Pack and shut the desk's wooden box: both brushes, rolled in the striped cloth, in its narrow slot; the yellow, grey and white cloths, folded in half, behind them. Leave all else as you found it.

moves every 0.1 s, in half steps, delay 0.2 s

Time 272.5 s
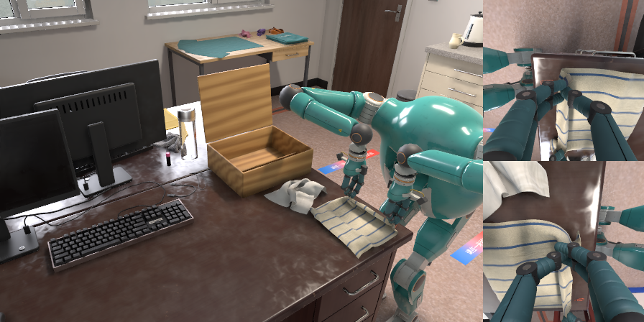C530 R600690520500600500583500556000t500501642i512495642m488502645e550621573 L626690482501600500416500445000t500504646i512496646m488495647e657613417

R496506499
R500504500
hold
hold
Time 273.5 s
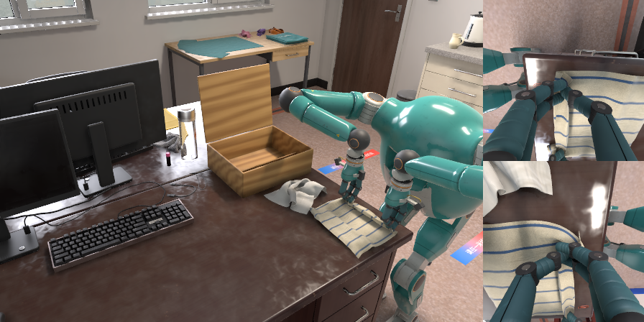C530 R598694519500600500583500556000t500500641i512498642m488502644e549623572 L625694482500600500416500445000t500505645i512495645m488494646e656615417

Rt500486502i500514503m500508500 Lt500507500i500493500m500493500
Rt500497500i500506501m500503500 Li500498500m500499500
Rm500499500
hold
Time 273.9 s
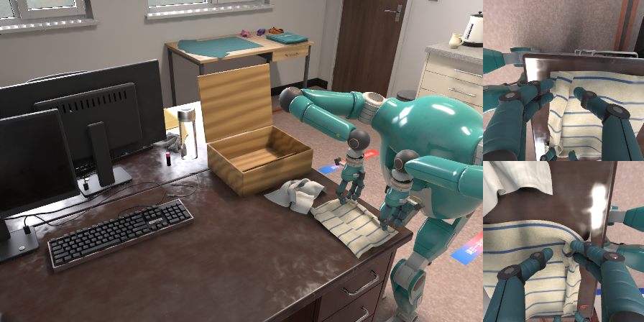C530 R599694519500600500583500556032t500473646i512520646m488524647e549623572 L625694482500600500416500445031t500525645i512477646m488477647e656615417

hold
R500492500t500501500m500499500 L500492498m500499500
R500482500 L500480498t500502500i500498500m500497500
R498470500 L498466500
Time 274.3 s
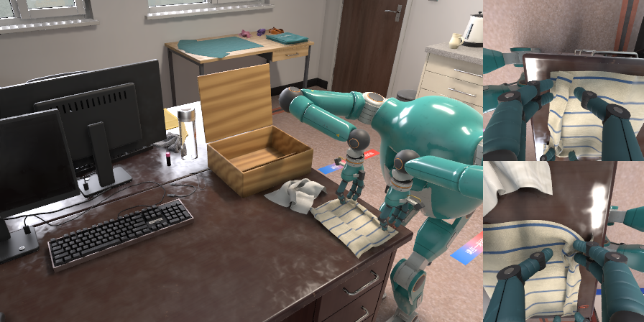C530 R599694519500600500583500556031t500475645i512522647m488524647e549623573 L625694482501600500416500445031t500525645i512477646m488477647e656615417

R497460503 L498460500t500505500i500495500m500496500
R493458504 L495460497m500496500
R491460504t500501500i500499500 L493466495t500504500i500496500m500496500
R483466508i500500499 L483476498t500505500i500495500m500495500
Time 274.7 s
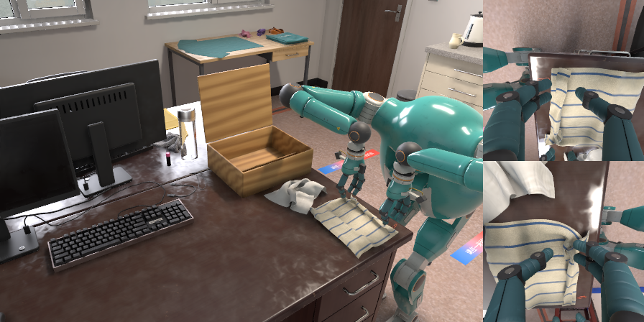C530 R598687519500600500583500556030t500476645i512523647m488523647e550619574 L624686481500600500416500445038t500528645i512473646m488474647e658612417

R478472511i500499500 L473484500m500496500
R471478515m500499500 L461488501t500506500i500494500m500494500e482492512
R465480518i500501500 L451490501t500504500e477492516
R461482519t500504499i500497499m500497499 L445492502t500507500i500493500m500493500
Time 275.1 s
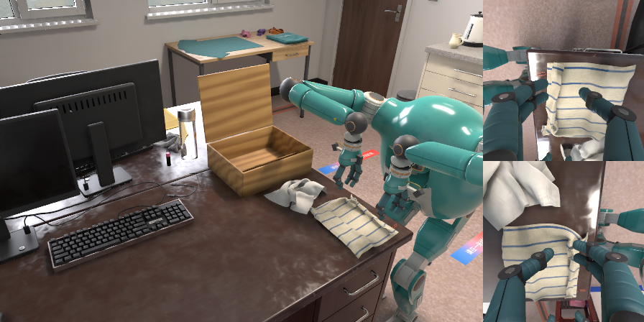C530 R594680521500600500583500556029t500477645i512522646m488523647e550616579 L620681481501600500416500445048t500533645i512468646m488468647e658609418

R461482517t500501500i500499500m500499500e505488542 L441494503t500504500i500496500m500496500
R459486511t500504499i500497499m500497499 L443496503t500507500i500493500m500493500
R461488507t500499501i500500501m500500501 L445498502t500504500i500496500m500496500
R461490501 L447502502t500506500i500493500m500493500
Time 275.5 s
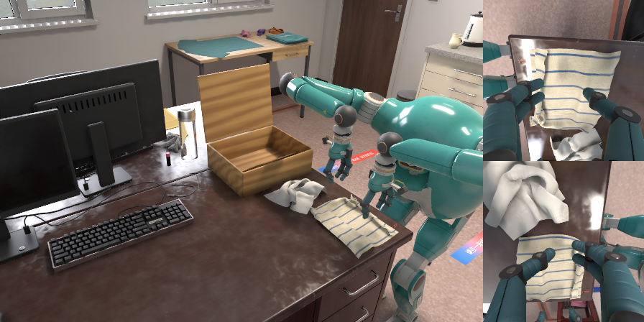C530 R586676525500600500583500556025t500479645i512521646m488521646e551614589 L607680481501600500416501445060t500539645i512462646m488462647e652609422

R460490497 L451508503500498502500t500503500i500496500m500496500
R457492491 L453516502t500505500i500495500m500495500
R457492489 L451520503500498500500
R458494487 L456522504500496500500t500504500i500496500m500496500
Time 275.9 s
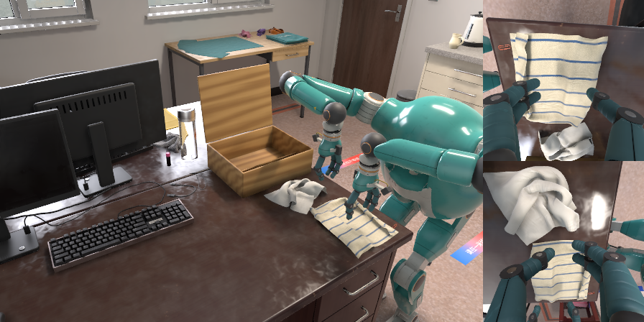C530 R577673525501600500583499556026t500478646i512521647m488521647e551614594 L596681482501600500417500444072t500545645i512456646m488456647e645611426

R462496486 L464522504t500503500i500497500m500497500
R473498490 L474518502
R482500494 L484512500
R491500496 L492506502i500499500m500499500
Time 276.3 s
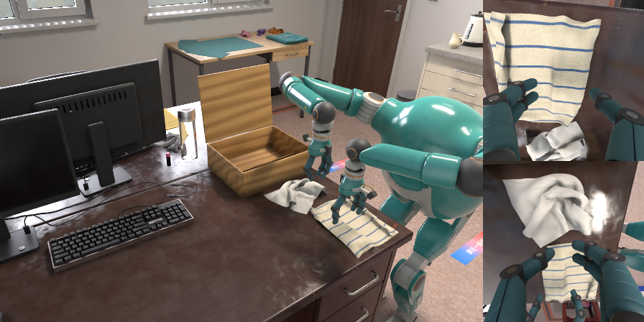C530 R568672522501600500583499556026t500478646i512521647m488521647e551615594 L587685483501600500418501443080t500549645i512452646m488452647e639614430

hold
hold
hold
L500502498i500501500m500501500
L500504498t500497500i500503500m500503500
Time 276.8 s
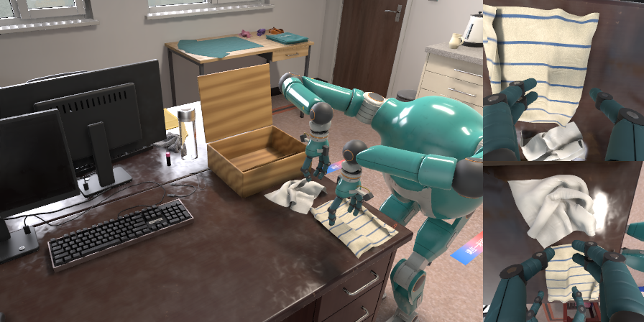C530 R566672521500600500583500556026t500478646i512521647m488521647e551615593 L586687483501600500418500443081t500550645i512452646m488452647e637616431

L500510500t500492500i500506500m500505500
L500512500t500497500i500503500m500502500
L500516500t500498500i500503500m500504500
L500518500t500498500i500504500m500504500
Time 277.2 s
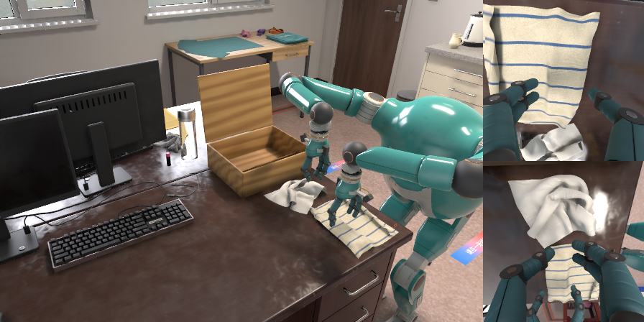C530 R566672521500600500583500556026t500478646i512521647m488521647e551615594 L586688483501600500418501443073t500545645i512455646m488455647e637616431

L500518500t500486499i500513499m500513499
L500518500t500498500i500502500m500502500
L500518500t500487499i500510500m500510499
L500516500t500504500i500497500m500497500
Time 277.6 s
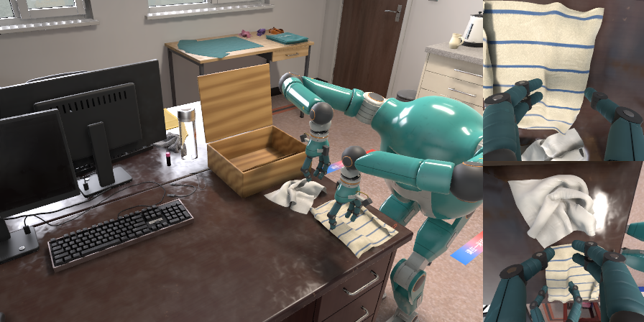C530 R566672521500600500583500556026t500478646i512521647m488521647e551615594 L586692483500600500418500443059t500538645i512463646m488462646e637618430

L500516500i500497500
L500514500
L500510500e498498502
Re502492500 L498506500
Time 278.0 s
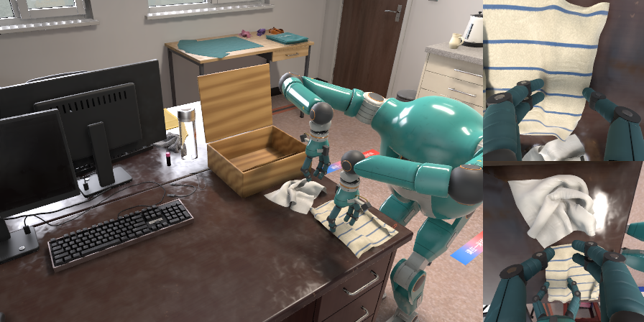C530 R566672521500600500583500556026t500478646i512521647m488521647e551615594 L586695483501600500418500443061t500539645i512462646m488461646e636620430

hold
L500502500
hold
hold
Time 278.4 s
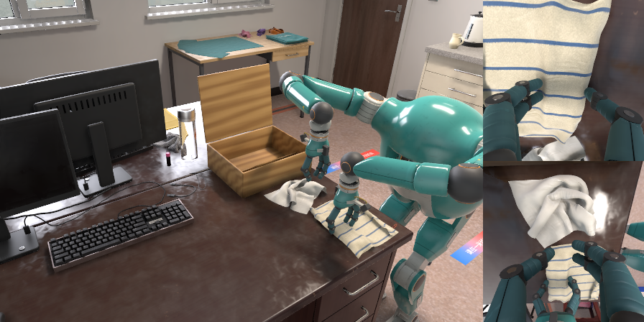C530 R566672521500600500583500556026t500478646i512521647m488521647e551614594 L585696483500600500418500443064t500541645i512460646m488460646e636620431

hold
L500500500
L500502500
hold
L500502500
L500504500
hold
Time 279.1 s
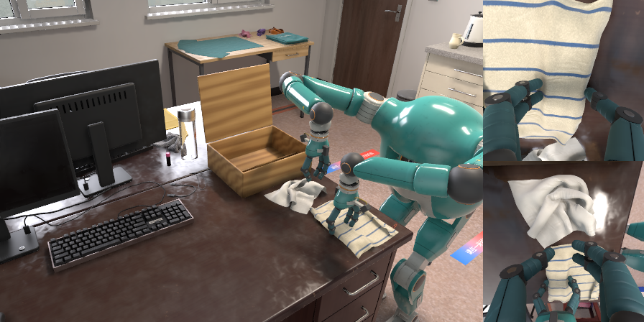C530 R566672521500600500583500556026t500478646i512521647m488521647e551614594 L585697483500600500418500443064t500541645i512460646m488460646e636620431

L500502500
L500502500
hold
hold
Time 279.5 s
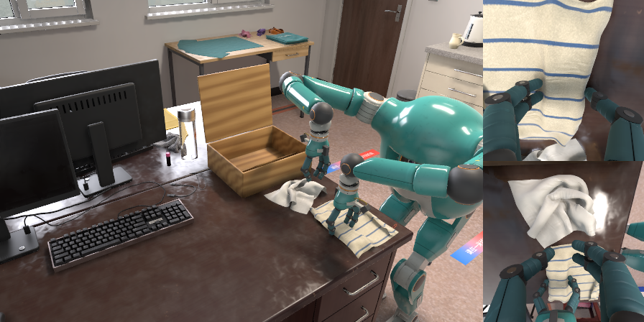C530 R566672521500600500583500556026t500478646i512521647m488521647e551614594 L585698483500600500418500443064t500541645i512460646m488460646e636620431

hold
Lt500492500i500508500m500508500
Lt500488500i500512500m500512500
Lt500488500i500512500m500512500
Lt500489500i500511500m500512500
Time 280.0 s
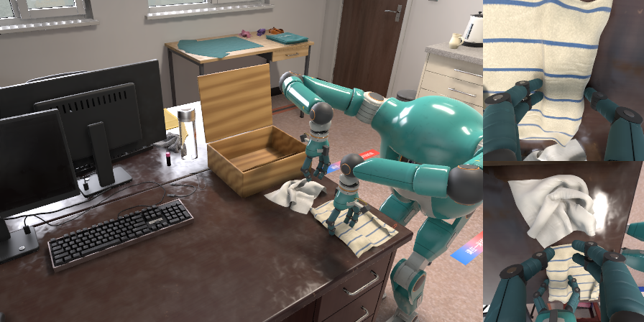C530 R566672521500600500583500556026t500478646i512521647m488521647e551614594 L585698483501600500418500443061t500540645i512461646m488461646e636621431

Lt500494499i500504499m500504499
Lt500487497i500510498m500510498
Lt500481494i500514496m500515496
Lt500481495i500514497
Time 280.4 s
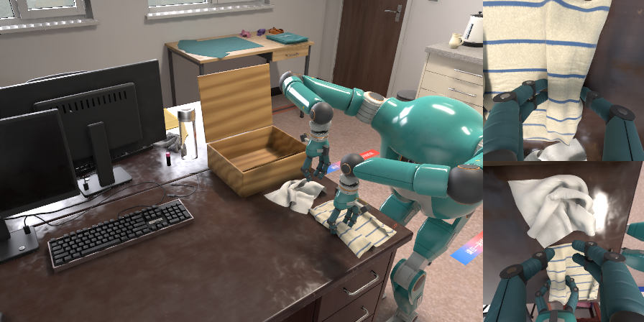C530 R566672521500600500583500556026t500478646i512521647m488521647e551614594 L586697483500600500418500443047t500532646i512469647m488469647e636620431

hold
Lm500515497
hold
hold
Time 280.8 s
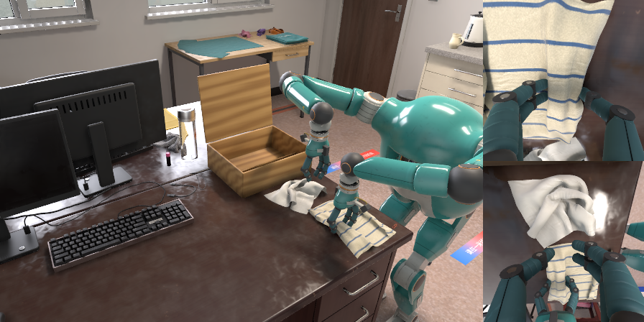C530 R566672521500600500583500556026t500478646i512521647m488521647e551614594 L585697483500600500418500443045t500531645i512470646m488469647e636620431

L500504500
L500498500
L500490500
L502484500500498500500
L502482498t500491498
L500478500t500491498i500508499m500508499
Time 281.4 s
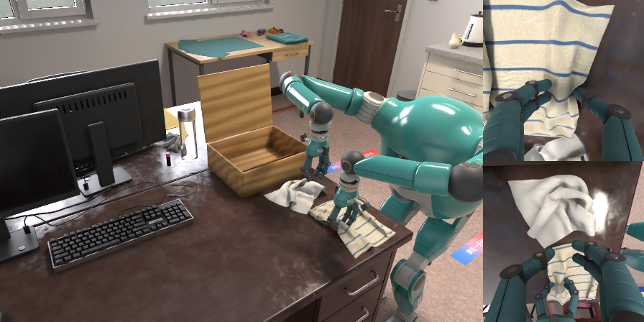C530 R566672521500600500583500556026t500478646i512521647m488521647e551614594 L585695483500600500418500443031t500523644i512475645m488475645e636619431

L500472500t500494499i500507499m500506499
L500472500t500510504i500494503m500494503
L500476500
L500482500
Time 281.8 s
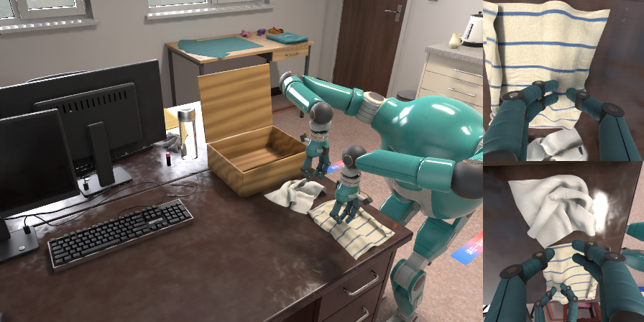C530 R566672521500600500583500556026t500478646i512521647m488521647e551614594 L586690483500600500418500442009t500512641i512486644m488485644e637617431

hold
L500498500
Lt500501500i500499500m500498500
Lt500502500i500497500m500497500
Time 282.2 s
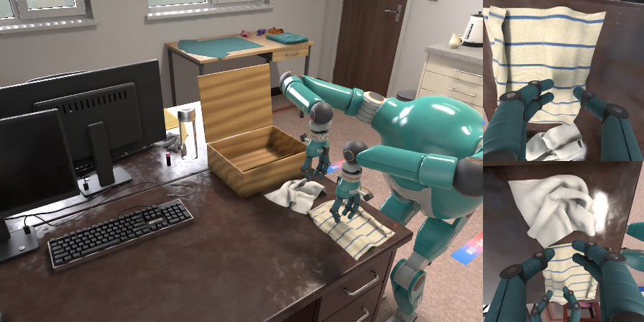C530 R566672521500600500583500556026t500478646i512521647m488521647e551614594 L586687483500600500418500442030t500524646i512477647m488477647e638615431

Lt500502500
hold
Lt500501500
Lt500503500i500498500m500498500
L500502500
hold
Li500499500m500499500
Lt500502500i500497500m500497500
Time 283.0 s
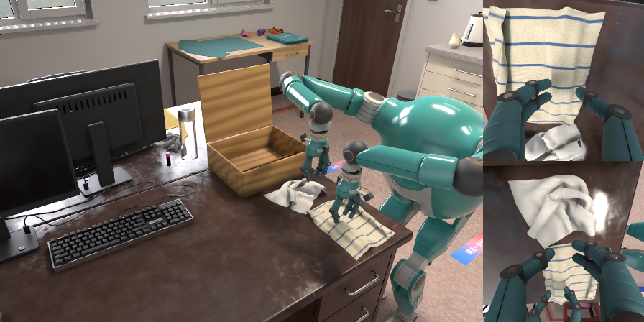C530 R566672521500600500583500556026t500478646i512521647m488521647e551614594 L586687483500600500418500442038t500528646i512473647m488474647e638615431

L500502500t500501500i500499500m500499500
Lt500504500i500496500m500496500
L500504500t500501500i500499500m500499500
Lt500505500i500495500m500495500
L500504500t500501500i500499500m500499500
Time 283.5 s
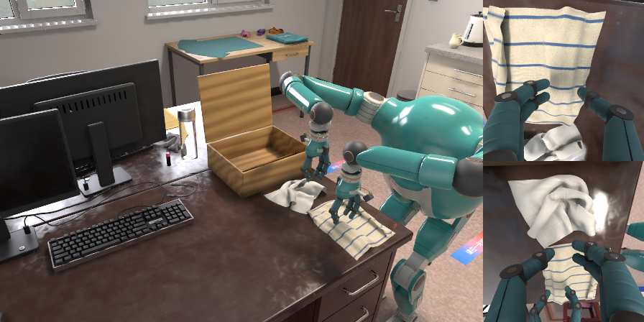C530 R566672521500600500583500556026t500478646i512521647m488521647e551614594 L586687483500600500418500442044t500531646i512470647m488470647e637615431

L500504500t500506500i500494500m500494500
L500504500t500501500i500499500m500499500
L500506500t500506500i500494500m500493500
L500508500t500501500i500499500m500498500
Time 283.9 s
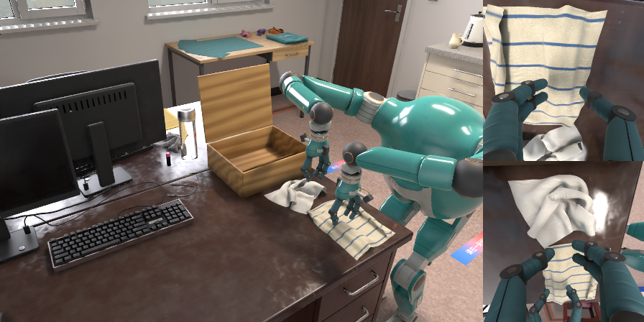C530 R566672521500600500583500556026t500478646i512521647m488521647e551614594 L586688483500600500418500442051t500535646i512467647m488467647e637616431

L500510500t500506500i500493500m500493500
L500514500t500505500
L500526500
L500540500
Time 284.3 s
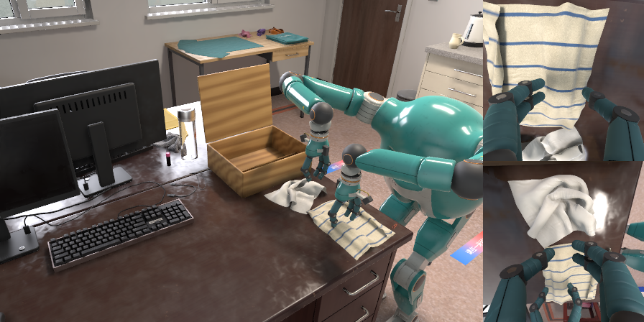C530 R566672521500600500583500556026t500478646i512521647m488521647e551614594 L585690483500600500418500442060t500539646i512462647m488462647e637617431

L500534500
hold
hold
hold
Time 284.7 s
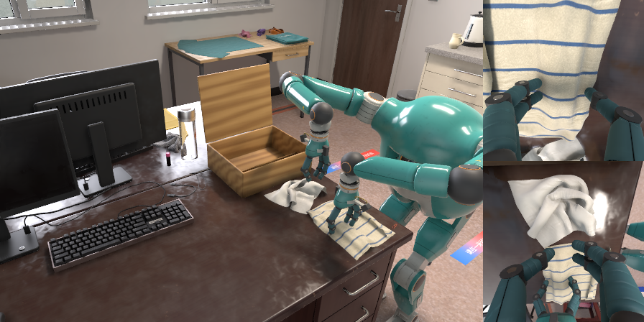C530 R566672521500600500583500556026t500478646i512521647m488521647e551614594 L585696483500600500418500442066t500542646i512459647m488459647e636620431

L500500500
L500504500
L500506500
L500506500
L500506500
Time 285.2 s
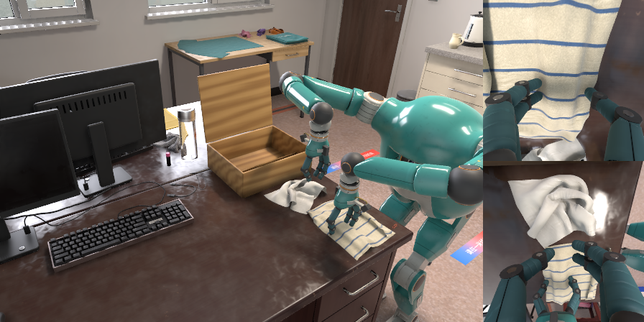C530 R566672521500600500583500556026t500478646i512521647m488521647e551614594 L586697483500600500418500442066t500542646i512459647m488459647e636621431

L500506500
L500506500
hold
L500506500
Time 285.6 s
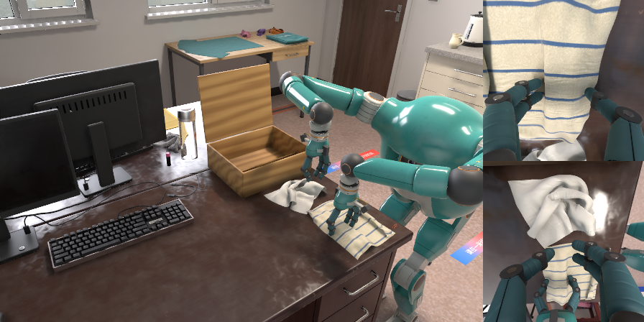C530 R566672521500600500583500556026t500478646i512521647m488521647e551614594 L586698483500600500418500442066t500542646i512459647m488459647e636621431

hold
hold
Lm500500499
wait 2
Lt500495500i500505500m500505500
L500506500
Lt500495500m500505501
Lt500495500i500505500m500505500
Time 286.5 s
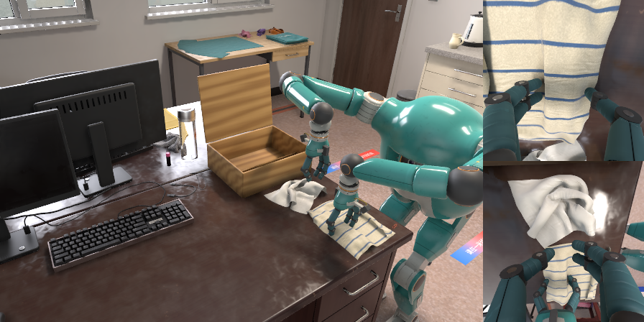C530 R566672521500600500583500556026t500478646i512521647m488521647e551614594 L586698483501600500418501442065t500541646i512460646m488460646e636621431

Lt500495500i500505500m500505500
Lt500495500i500505500m500505500
Lt500495500i500505500m500505500
Lt500495500m500505500
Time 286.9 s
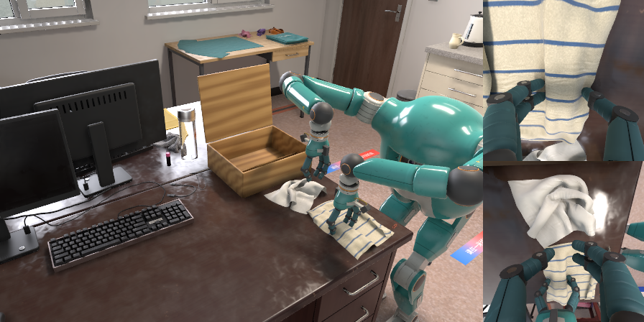C530 R566672521500600500583500556026t500478646i512521647m488521647e551614594 L585698483500600500418500442055t500536646i512464646m488465646e636621431

Lt500495500i500505500
Lt500495500m500505500
Lt500499500i500505500
L500504500
Li500505500m500501500
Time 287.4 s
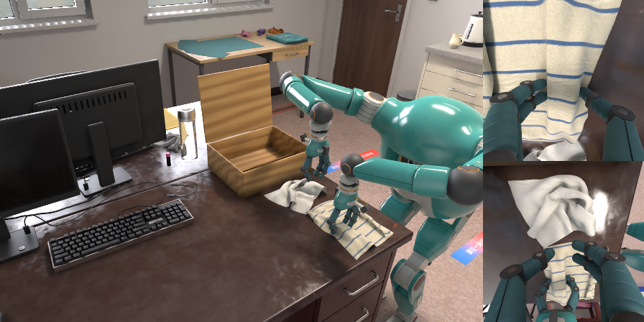C530 R566672521500600500583500556026t500478646i512521647m488521647e551614594 L585698483500600500418500442048t500532646i512468646m488467647e636621431

L500506498
Li500505500m500499500
hold
Li500501500m500501500
Lt500492498i500506499m500506499
Lt500485496i500511498m500511498
Lt500481495i500514497m500514497
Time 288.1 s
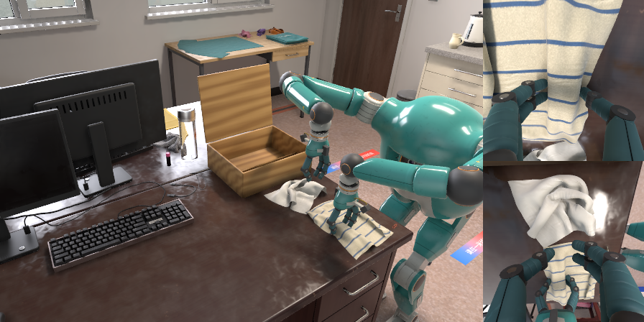C530 R566672521500600500583500556026t500478646i512521647m488521647e551614594 L585698483500600500418501442048t500533646i512469647m488468647e636621431

hold
Li500514497
hold
Lm500515497
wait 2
Lt500482495
hold
L500504500
L500502500
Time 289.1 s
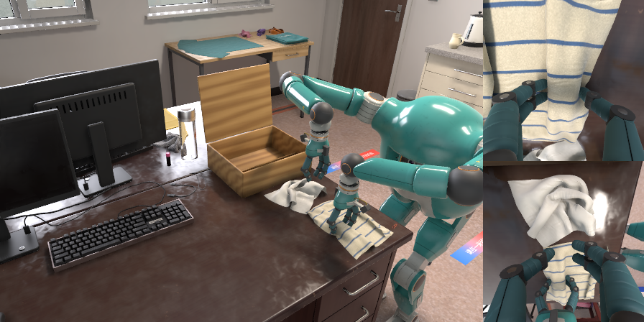C530 R566672521500600500583500556026t500478646i512521647m488521647e551614594 L585698483500600500418500442045t500531645i512470646m488468646e636621431

L500498498
L500494498
L500490498i500514497
L500490498
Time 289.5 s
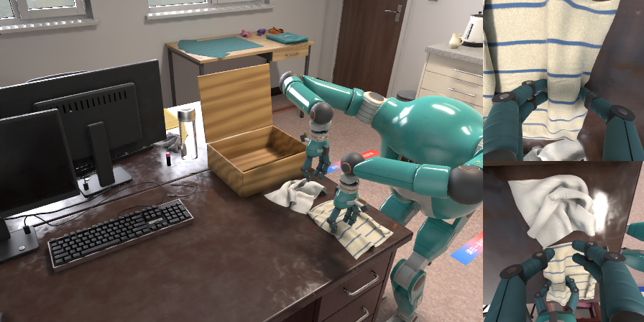C530 R566672521500600500583500556026t500478646i512521647m488521647e551614594 L585697483500600500418500442043t500530645i512470646m488469646e636621431

L500492498t500491498i500510498
L500488498t500495500i500507500m500507500
L500486500t500495500i500506500m500506500
L500488500t500494499i500507499m500507499
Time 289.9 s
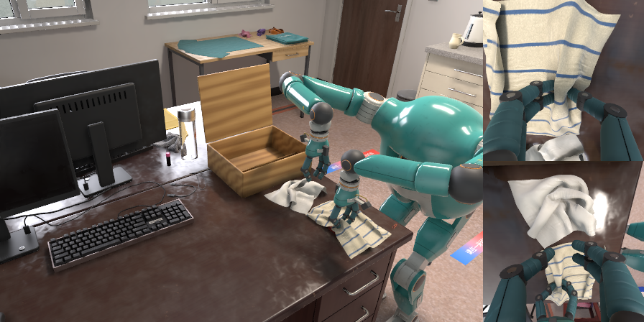C530 R566672521500600500583500556026t500478646i512521647m488521647e551614594 L585694482500600500418500442015t500514641i512483644m488482644e636620431

L498490500t500493498i500507498m500507498
L498494498t500493498i500507498m500507498
L500498500t500494499i500506499m500506499
Lt500495499i500505499m500505499
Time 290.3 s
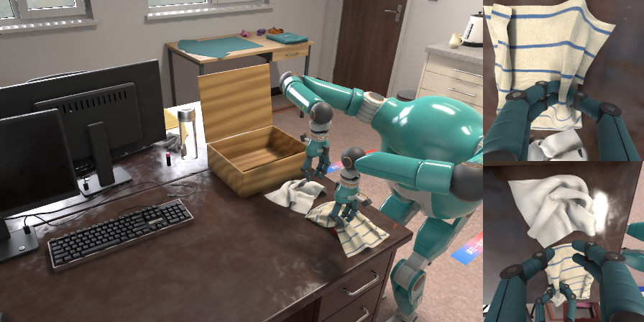C530 R566672521500600500583500556026t500478646i512521647m488521647e551614594 L585692482500600500418500442000t500507640i512490643m488490643e637618430

Lt500495499i500506499m500506499
Lt500494498
Li500507498m500507498
Lt500492497
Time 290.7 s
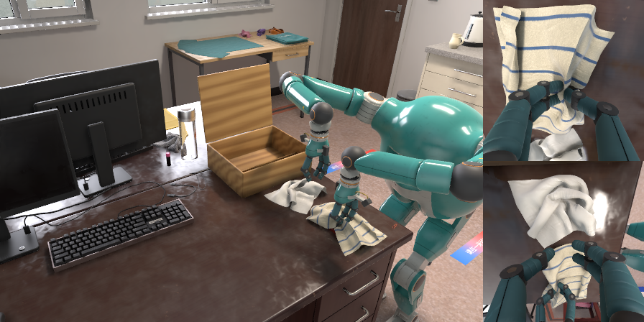C530 R566672521500600500583500556026t500478646i512521647m488521647e551614594 L585691482500600500418500442000t500506641i512492644m488492644e637618431

Li500508498
Rt500499500i500501500m500501500 L500496500i500508497m500508497
R500500498t500500499i500500499m500500499 L502492500t500492496i500509497
R497500497t500497500i500503500m500503500 L504484501t500491496
R497500495t500499500i500501500m500500499 L505478503
R496500493t500495500i500505500m500505500 L507472505m500508497
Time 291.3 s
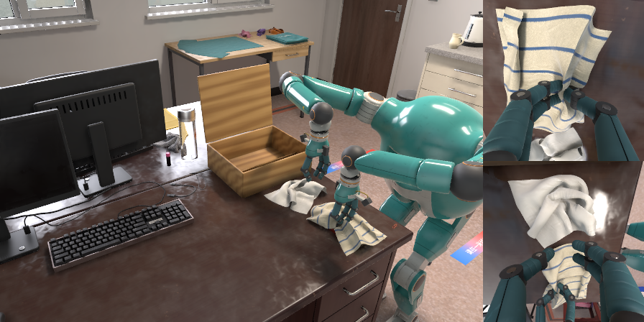C530 R566672521500600500583500556027t500477646i512521647m488521647e551614593 L585691482500600500418500442000t500506642i512492645m488492644e637618430

R494500493t500499500i500501500m500501500 L512468506i500509496m500509497
R494500491t500494500i500506500m500506500 L513468505
R496500491t500499500i500501500m500501500 L516470507i500510496
R498500490t500494500i500506500m500506500 L518472508t500490496
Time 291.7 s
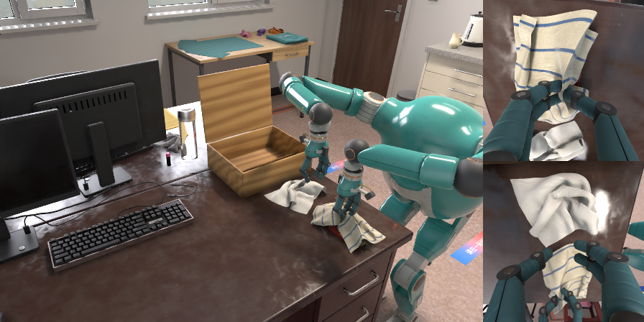C530 R565672520500600500583500556033t500474646i512524647m488524646e551614592 L587685483500600500418500442000t500505642i512492645m488492645e638615430

R498500490t500499500i500501500m500501500 L521472510
R495502489t500495500i500506500m500506500 L523474511500502500500m500509496
R497502488t500499500i500501500m500501500 L525476513t500489495i500511496m500510496
R499502488t500495500i500506500m500506500 L528478514500502500500
